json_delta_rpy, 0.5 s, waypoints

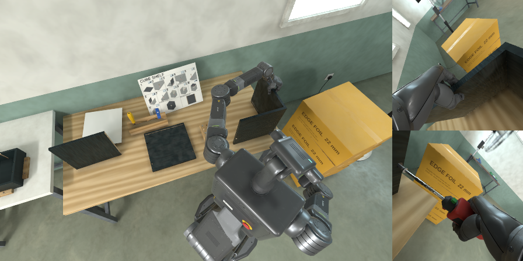R 515 27 802, 16 -9 -98, 91 -37 18, 0, tips 16 37 120, 21 52 123, 5 44 119, -12 48 119, -28 64 108. L 645 320 1026, -2 1 -100, -85 53 2, 8, tips 15 -32 124, 21 -56 125, 6 -54 125, -12 -53 121, -27 -52 108. Base. Camera -295 1 2033, 34 38 -86, 73 -69 -2

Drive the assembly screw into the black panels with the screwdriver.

{"right": {"position": {"x": 5.7, "y": -2.7, "z": 4.0}, "rotation": {"roll": -3.8, "pitch": -8.6, "yaw": -0.3}, "thumb": {"thumb_x": 2.6, "thumb_y": 30.0, "thumb_z": -14.9}, "index": {"index_x": -2.2, "index_y": -20.9, "index_z": -9.9}, "middle": {"middle_x": 0.0, "middle_y": -0.6, "middle_z": -0.8}, "ring": {"ring_x": 0.8, "ring_y": -1.5, "ring_z": -1.0}, "little": {"little_x": 0.9, "little_y": -0.9, "little_z": 0.8}}, "left": {"position": {"x": -1.0, "y": -2.8, "z": -3.0}, "rotation": {"roll": 0.3, "pitch": 0.2, "yaw": -0.1}, "grip": 0.00, "thumb": {"thumb_x": 5.6, "thumb_y": -46.0, "thumb_z": -27.0}, "index": {"index_x": -1.7, "index_y": 25.0, "index_z": -13.0}, "middle": {"middle_x": -1.4, "middle_y": 16.2, "middle_z": -9.1}, "ring": {"ring_x": 0.3, "ring_y": 5.6, "ring_z": -2.1}, "little": {"little_x": -0.6, "little_y": 0.3, "little_z": -0.1}}, "base": {"forward": 0.5, "left": 0.0, "turn_left": 0.0}}
